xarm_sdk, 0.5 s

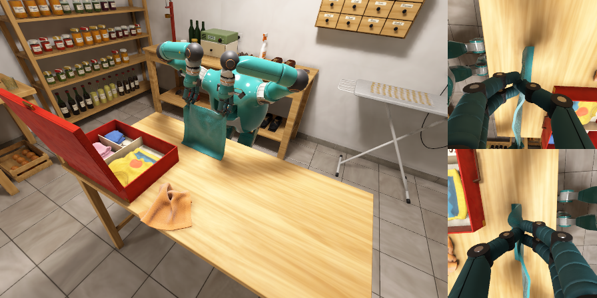R 471 -25 245, 0 -17 -99, -100 0 0, 0, tips 0 -8 145, 12 5 147, -12 4 146. L 477 166 242, -1 -6 -100, 100 0 -1, 0, tips 0 0 143, 12 -11 145, -12 -11 145. Base. Camera 1203 565 714, -69 -36 -63, -50 86 5
right.set_servo_cartesian([471.1, -25.5, 244.6, 180.0, -9.7, -90.2])
right.set_gripper_position(0)
right.move_thumb(0.0, -8.3, 145.4)
right.move_index(11.5, 4.5, 146.8)
right.move_middle(-11.5, 3.9, 146.3)
left.set_servo_cartesian([477.2, 166.4, 241.8, -179.7, 3.5, 90.2])
left.set_gripper_position(0)
left.move_thumb(0.0, 0.3, 142.7)
left.move_index(11.5, -10.9, 144.7)
left.move_middle(-11.5, -11.2, 144.7)
base.move(0.0, 0.0, 0.0)

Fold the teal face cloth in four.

right.set_servo_cartesian([446.6, -25.5, 226.5, 179.9, -9.6, -90.3])
right.move_thumb(0.0, 11.1, 135.4)
right.move_index(11.5, -11.5, 138.7)
right.move_middle(-11.5, -11.6, 138.2)
left.set_servo_cartesian([451.5, 166.9, 222.3, -179.6, 3.5, 90.2])
left.move_thumb(0.0, -12.5, 134.8)
left.move_index(11.5, 0.7, 139.6)
left.move_middle(-11.5, 0.0, 140.5)
base.move(0.2, 0.2, 0.0)
